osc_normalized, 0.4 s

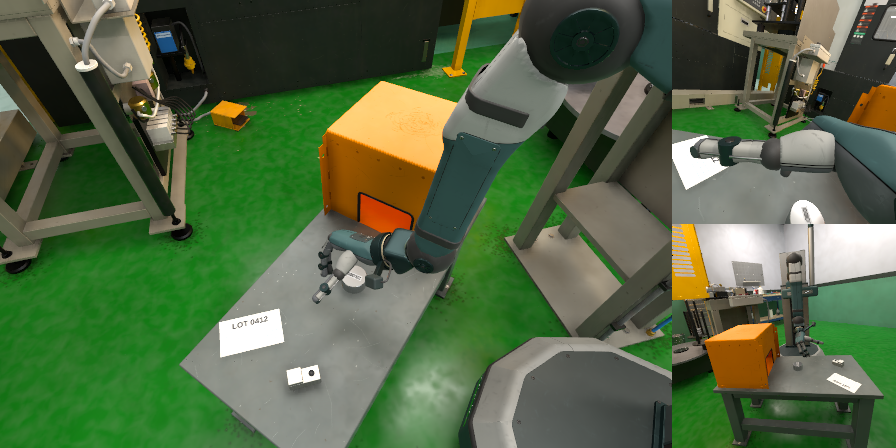R 647 63 98, 35 36 -87, 90 -40 19, 38, tips 97 -5 92, 20 47 121, 4 48 120. Camera 402 385 722, 36 -54 -76, -85 -52 -4

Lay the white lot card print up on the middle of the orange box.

[0.154, 0.331, 0.026, -0.273, -0.164, 0.322, 0.37, 0.068, 0.041, -0.088, 0.000, 0.000, 0.000, 0.000, 0.000, 0.000]
